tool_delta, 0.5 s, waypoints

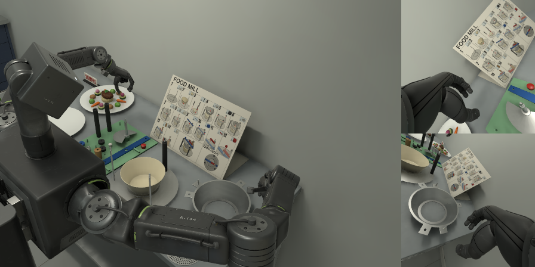R 236 853 799, 0 100 1, 2 -1 100, 40, tips 12 13 104, 20 65 105, 5 65 105, -9 34 56, -18 33 50. L -285 844 1398, 1 100 -1, -87 1 -48, 32, tips 13 -17 105, 20 -62 105, 5 -62 105, -9 -34 55, -18 -33 50. Base. Camera 1063, 3 60 80, 100 -5 0

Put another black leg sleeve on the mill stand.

R501500500500500500501t500500500i500501500m500500500r500500500l501500499 L474575543500499500501t500500500i500500500m500500500r500500499l500500500 B500500500
